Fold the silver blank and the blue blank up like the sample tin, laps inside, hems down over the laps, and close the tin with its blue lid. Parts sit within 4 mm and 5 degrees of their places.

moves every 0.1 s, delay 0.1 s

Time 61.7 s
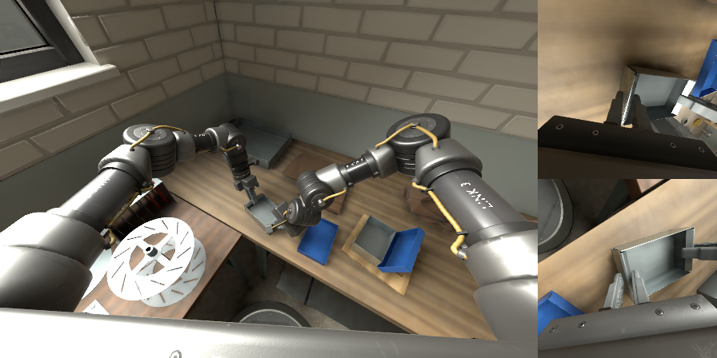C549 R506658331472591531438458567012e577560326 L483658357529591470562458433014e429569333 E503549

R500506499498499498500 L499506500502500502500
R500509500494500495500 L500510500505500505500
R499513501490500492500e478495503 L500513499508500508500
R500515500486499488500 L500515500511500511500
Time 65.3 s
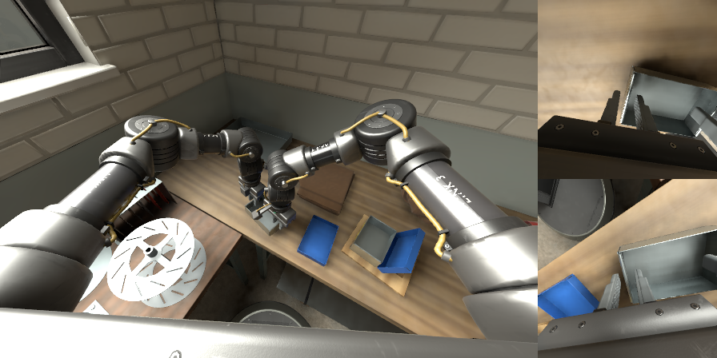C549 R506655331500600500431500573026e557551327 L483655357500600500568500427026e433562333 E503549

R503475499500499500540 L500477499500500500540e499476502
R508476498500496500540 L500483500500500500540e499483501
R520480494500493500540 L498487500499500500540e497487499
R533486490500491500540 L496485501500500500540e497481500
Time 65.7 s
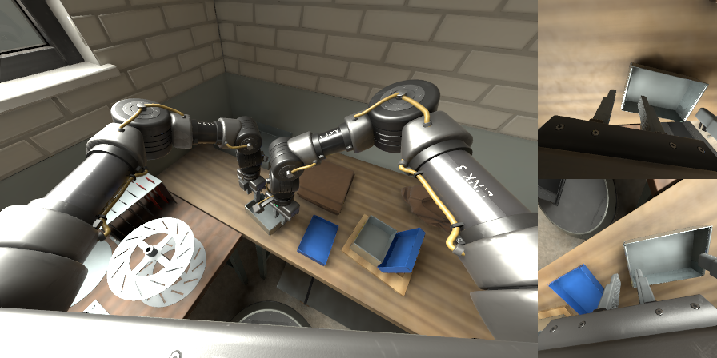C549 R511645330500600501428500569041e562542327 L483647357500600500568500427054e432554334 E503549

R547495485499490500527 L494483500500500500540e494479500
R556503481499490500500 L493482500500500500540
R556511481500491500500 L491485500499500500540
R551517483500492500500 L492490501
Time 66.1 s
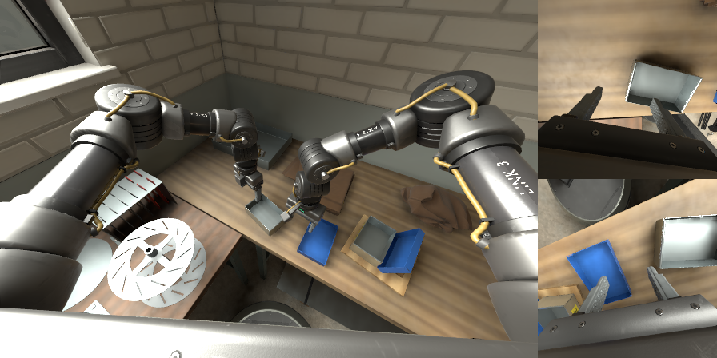C549 R532646323500600501419500558068e582541325 L479640358500600500568500427098e428547334 E503549

R538520488499493500500e532511493 L494494501
R525522492499494500500e521517495
R513517496500495500500e513518497 L499499499
R505509498e505511499
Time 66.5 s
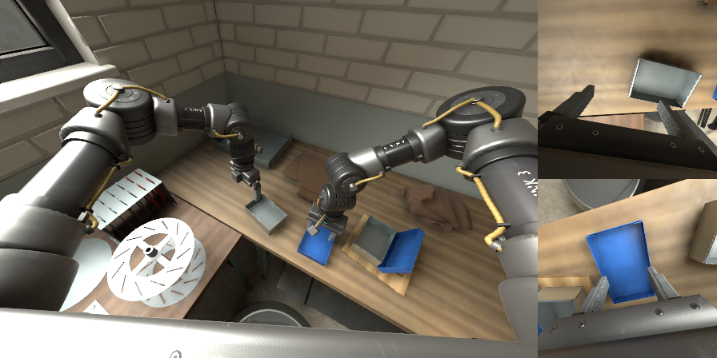C549 R544653319500600500414500550068e593547322 L478638358500600500568499427109e427546334 E503549

Re500503500
hold
hold
hold
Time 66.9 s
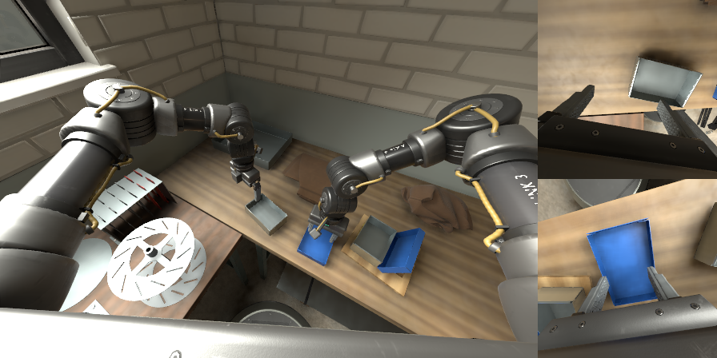C549 R544654319500600500413500550068e594548322 L478638357500600500568499427109e427545334 E503549

R500507500
R501514501
R501518501
R500518500
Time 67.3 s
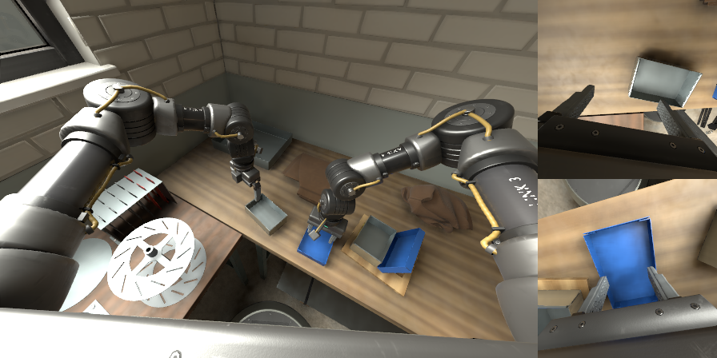C549 R544659320500600500413500550068e593552323 L478638358500600500568499427109e427546334 E503549

R500516500
R500512499500500500518
R500507500 L500496500
L500492500
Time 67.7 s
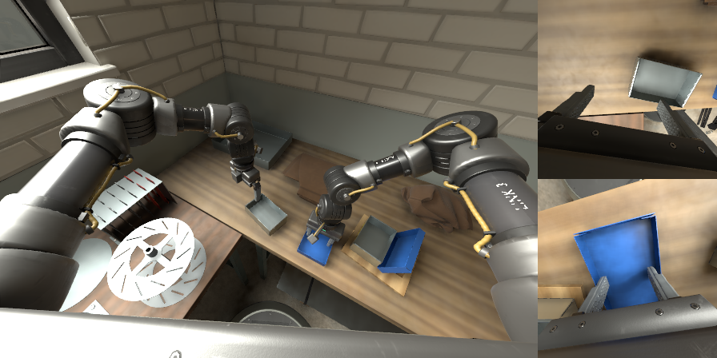C549 R544664319500600500413500550069e593556323 L478638357500600499568499427109e427545334 E503549

L500490500
R500498500 L499491500
R500494500 L499490500e501489499
R500490500499501500500 L500491500501500500500e501488499
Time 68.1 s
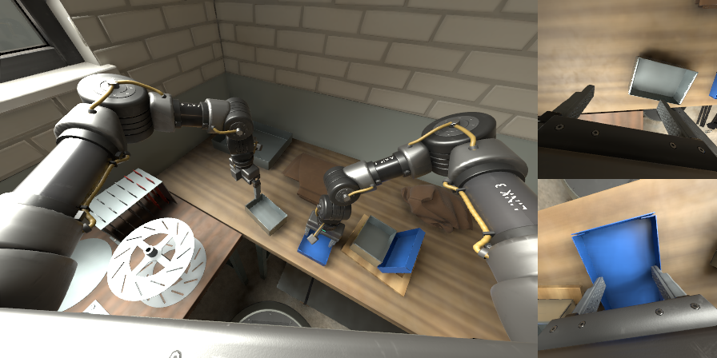C549 R544663319500600500413500550081e593556323 L478634358500600500568500427109e427542333 E503549

R499487499496504502500 L501493500504503496500e489492498
R498485498492507505500 L502495499507505492500
R496482500488510508500 L502494499509507489500
R494479502486512511500 L503494499511509486500
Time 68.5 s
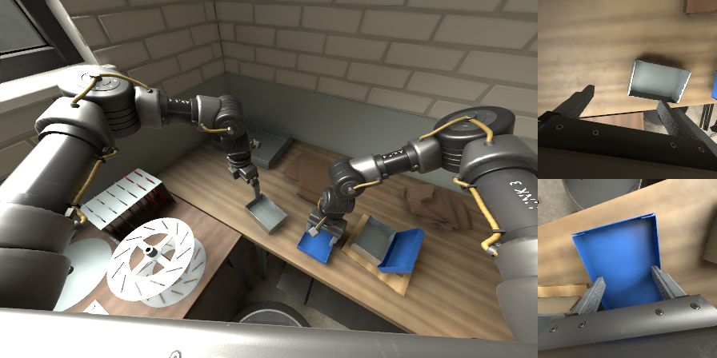C549 R543657319493599490418500558081e598552321 L479631357510599508563500423109e418540332 E503549

R493475504483515514500 L505493499513511483500
R490472507482517517500 L508491498514513479500
R487468511481520521500 L514489496514515475500
R485465515480522525500 L518488495514516472500
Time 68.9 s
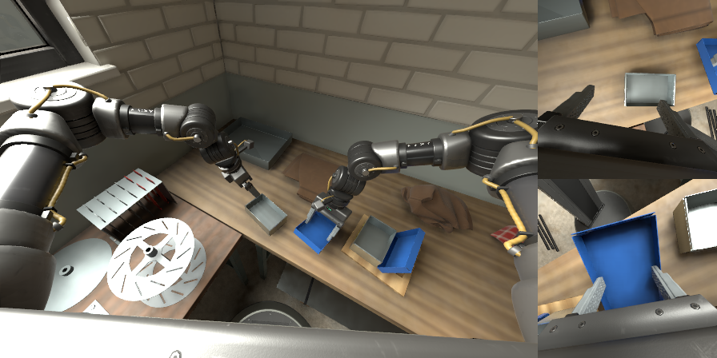C549 R539646322465589470435500576081e611552315 L482628357541589522548500412109e397547327 E503549

R483463519481523528500 L525485494513517469500e451539476
R483462523483524530500 L531483492512517467500e465544478
R484463525485524532500 L537483491511517466500e480547483
R485464526488523532500 L540483490509517466500e495548489
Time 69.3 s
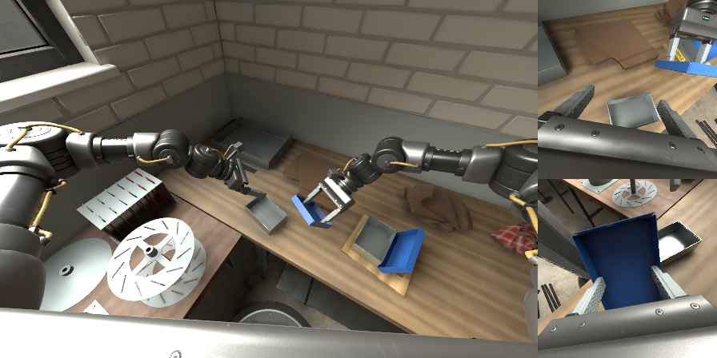C549 R532629332423556471465500593081e625563304 L495621353580557520525499403109e383564318 E503549

R487468525492521530500 L539484490506515469500e506545494
R489471524495519527500 L537485491504514472500e517542499
R490476521497517523500 L534488491502512475500e522536502
R491480518498514520500 L530490492501510479500e524531503
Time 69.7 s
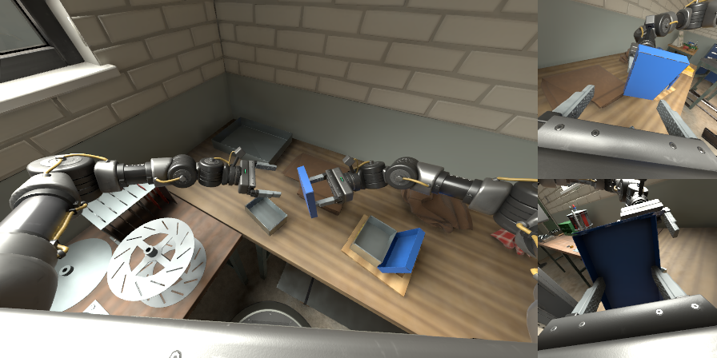C549 R528617342402520492491500600081e631579293 L510615350598520504504500400109e388580318 E503549

R493483515499512517500 L525491493501508483500
R495486512500510514500 L520493495500507486500
R497492507500506508500 L511496496
R498497502500502503500 L504498498500501497500
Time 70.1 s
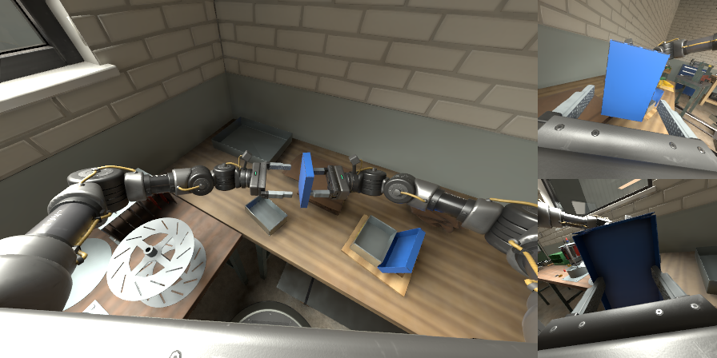C549 R526611347400501505505500600081e631588289 L518611347600501495495500400109e396588318 E503549

hold
hold
L500500500
hold
L506500500
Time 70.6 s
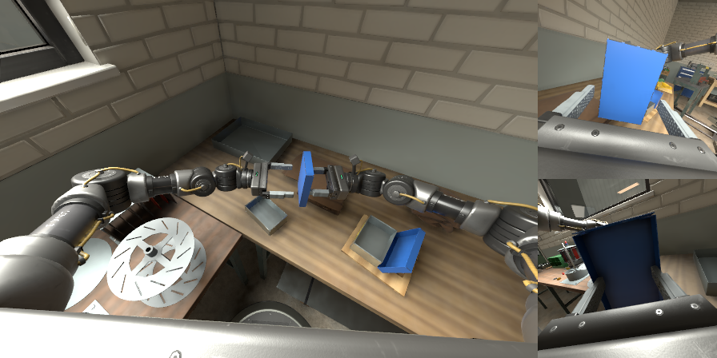C549 R526611347400500505505500600081e631588289 L518611347600500495495500400109e396589318 E503549

L516499499499500500500
L523499499
L524499499
L518499499
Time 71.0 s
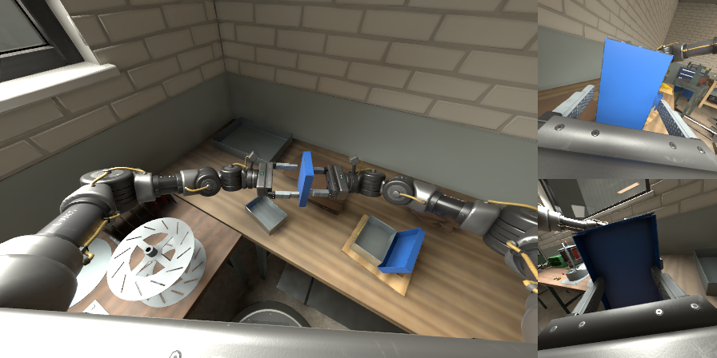C549 R526611347400500505505500600081e631588289 L525611347600500495495499400109e403591320 E503549

L511499499
L504500500500500500489
hold
hold
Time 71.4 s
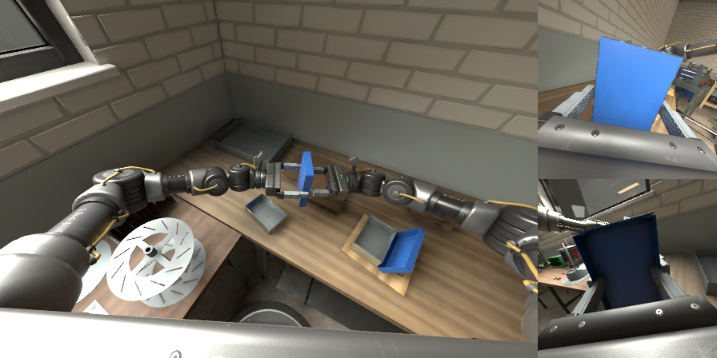C549 R526611347400500505505500600081e631588289 L530611347600500494494499400103e405591321 E503549

L500500500
R500500499500500500490
R500500499500500500490
R500500500500500500490
R500500500500500500494
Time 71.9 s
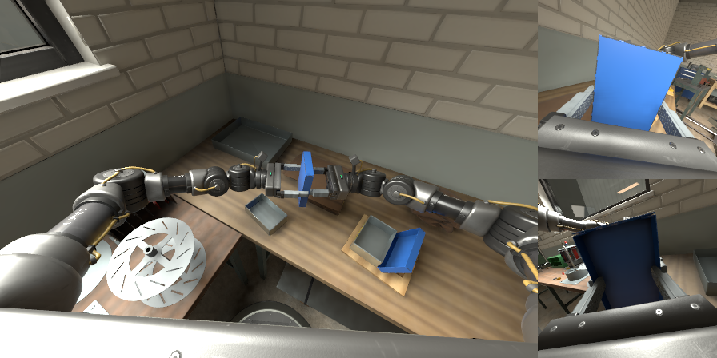C549 R526611347400500505505500600071e631588289 L530611347600500495495499400103e405591321 E503549

hold
hold
R505499499 L496499500
R516499499 L488499500
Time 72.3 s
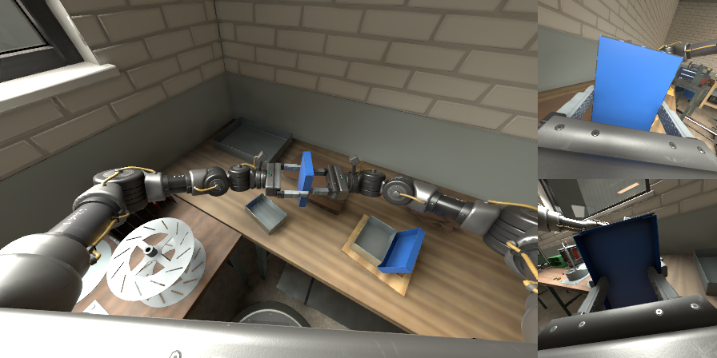C549 R526611347400500505505500600068e631588288 L530611347600500495495499400103e405591321 E503549

R521500499 L484501500501501503500
R518501498500500498500 L486504498502504508500
R515502498500500495500e508486497 L487507497502506513500e494469510
R516503498500500494500 L485510497503508518500e495461512
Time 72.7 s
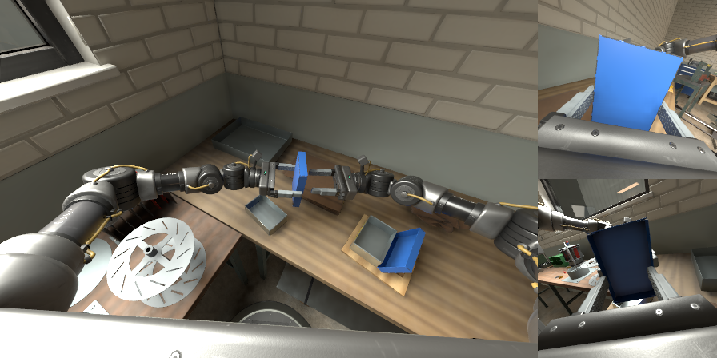C549 R533611346400502505505500600068e635584286 L524612346599507491491500400103e400584322 E503549

R520503498500499493500 L481513496505510522500e498455513
R524504497499499491500 L476517495508512526500e504449515
R528504497499499490500 L473519495511514529500e511443515
R530504496500499489500 L470522495513515532500e520440515
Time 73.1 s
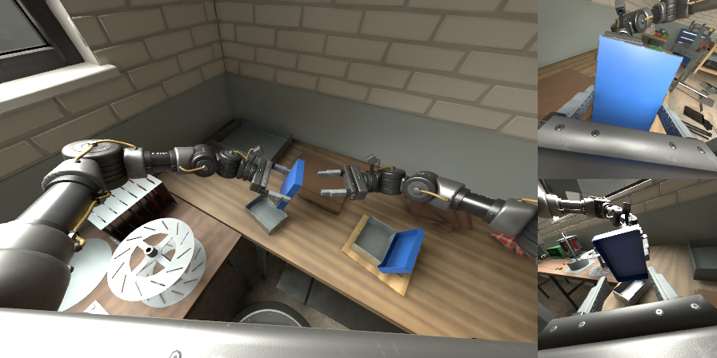C549 R542613345401514505505500600068e640577283 L515619345589540480476504403103e401564328 E503549

R533504497500499488500 L468524496516516533500e528440512
R534505496500499488500 L468526497518517533500
R533505496499499488500 L470526499520516531500
R530504497499500489500 L474526501520515527500
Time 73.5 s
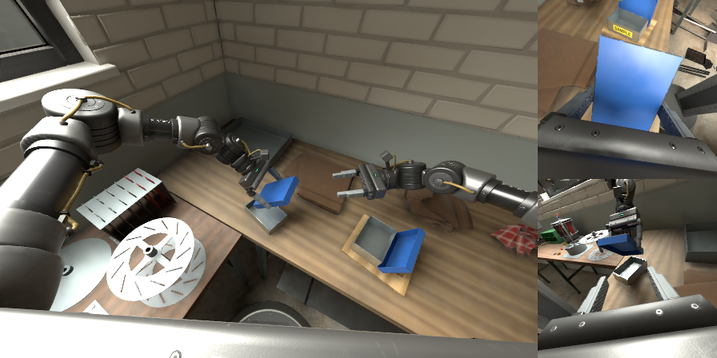C549 R556615344405530503504500600068e644568280 L502629343556580477452509413103e414542332 E503549

R526503497500500490500 L480524501519513522500
R522503498500499492500 L486521502517511519500
R518503498500499493500 L491517502515509515500
R515502498500499494500 L495514502513508511500
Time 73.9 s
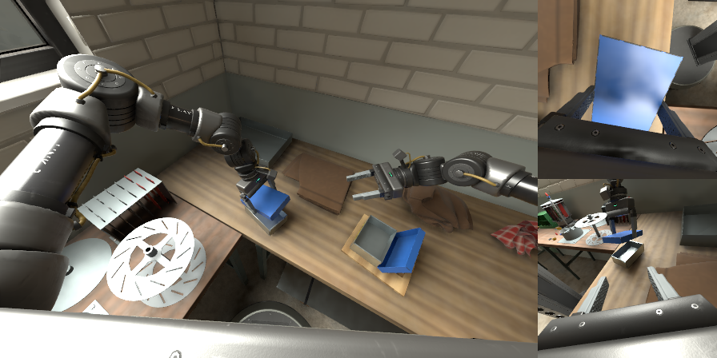C549 R567617343409542503503500600068e646562278 L494638344526596494434513426103e429535333 E503549

R510501498 L497510501509506507500
L499505500
R500500500 L499501500501500501500
hold
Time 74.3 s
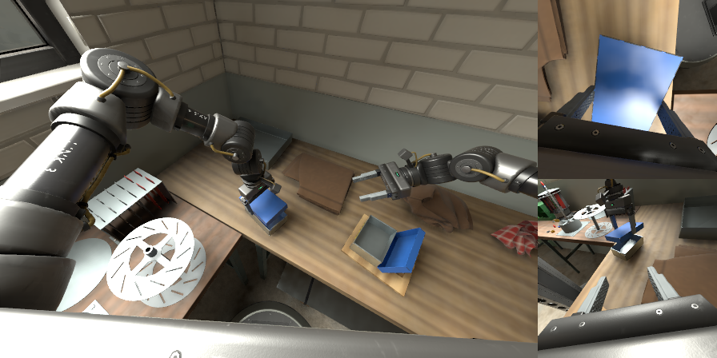C549 R570617342411546502502500600068e646561278 L493642345517599503428514432103e433535333 E503549

hold
hold
L501507499
L501514498
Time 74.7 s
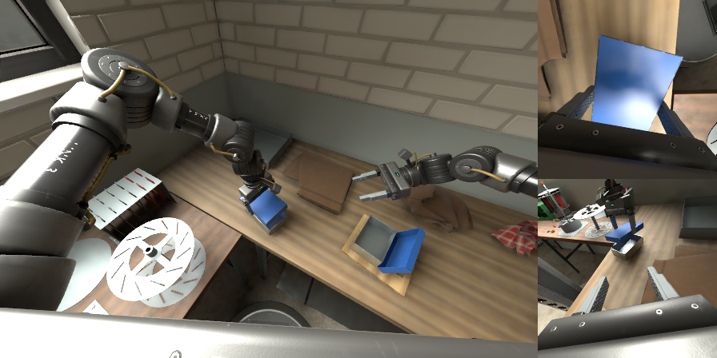C549 R570617342411546502502500600068e646561278 L493642345517599503428514432103e434535333 E503549

L501518499
L500518500
L500515500
L501510501500500500500e498515502
